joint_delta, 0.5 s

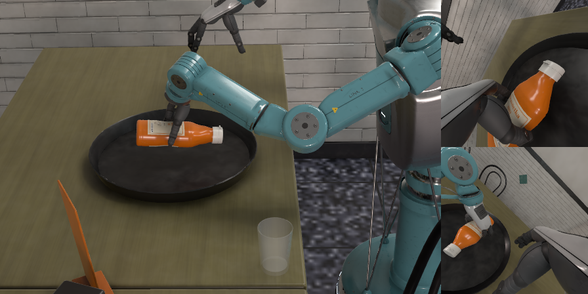R joints 111 13 -76 96 60 -99 78, 564 1 986, 0 0 -100, 100 0 0, 96, tips 15 -12 123, 21 106 124, 4 106 125. L joints 73 19 -34 70 63 -82 -63, 675 143 832, 31 10 -95, -10 99 7, 69, tips 16 -8 125, 21 -93 127, 4 -91 125. Torso joints 174. Camera 483 1670 1681, 4 -86 -50, -100 -3 -3

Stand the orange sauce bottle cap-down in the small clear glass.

R500500500501500500501500 L478597463765347435696485t501465493i500516501m500516498
